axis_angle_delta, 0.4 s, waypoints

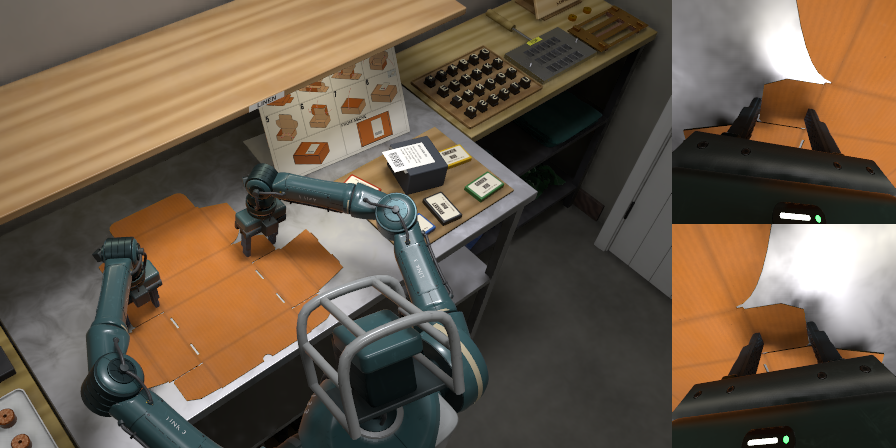R 584 -155 14, 0 5 -100, -1 -100 -5, 61. L 585 159 14, 1 -6 -100, 0 -100 6, 61. Base. Camera -332 475 1377, 48 -45 -75, -63 -77 7

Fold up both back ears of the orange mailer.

right position: -0.1 1.4 3.2; rotation: 1.00 -0.05 0.08 4.8; gripper: 6.0
left position: 0.0 -1.3 3.3; rotation: -1.00 -0.05 -0.06 4.3; gripper: 6.0
base: 0.0 0.0 0.0
